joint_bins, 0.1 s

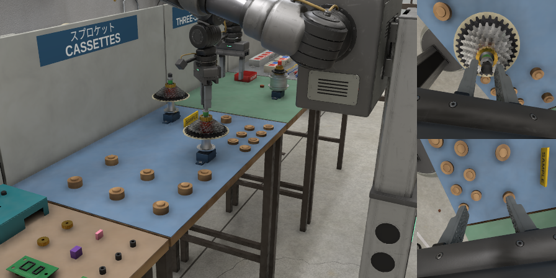R joints 115 32 -121 111 -66 13 76, 498 -248 218, 0 0 -100, 100 0 0, 60. L joints 107 0 -111 100 -66 14 55, 467 9 193, 0 0 -100, 71 -71 0, 27. Torso joints 824. Base. Camera -190 1253 648, 43 -82 -38, -89 -46 0

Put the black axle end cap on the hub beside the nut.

128 128 128 128 128 128 128 139 128 128 128 128 128 128 128 65 128 128 128 128
